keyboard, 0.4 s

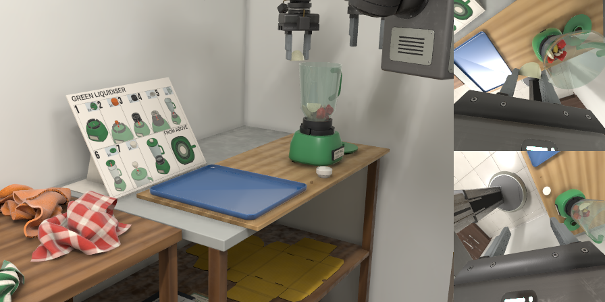R 371 130 1558, 0 100 0, -64 0 76, 82. L 209 183 1737, 0 100 0, 96 0 27, 43. Camera 534, 0 26 96, 100 -1 0

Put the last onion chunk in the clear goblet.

L> d64 f17 w49 x8
